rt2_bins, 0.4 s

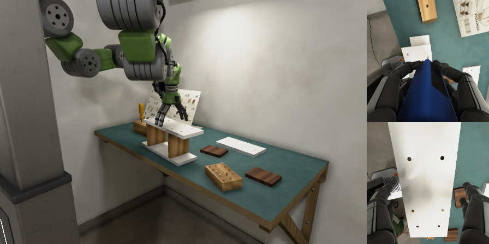R 578 125 180, 0 1 -100, 98 -22 0, 126, tips 18 -79 144, 18 78 144, -18 78 144, -18 -79 144. L 648 243 305, -1 -2 -100, 93 -36 0, 17, tips 21 15 144, 18 -18 145, -18 -17 145, -18 17 145. Base. Camera -273 -617 503, 75 59 -28, 62 -79 0

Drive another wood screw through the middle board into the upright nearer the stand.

0 119 73 145 152 123 128 0 128 128 128 128 128 128 128 128 128 128 128 128 142 57 132 128 128 128 250 128 128 128 128 128 128 128 128 128 128 128 128 128 128 128
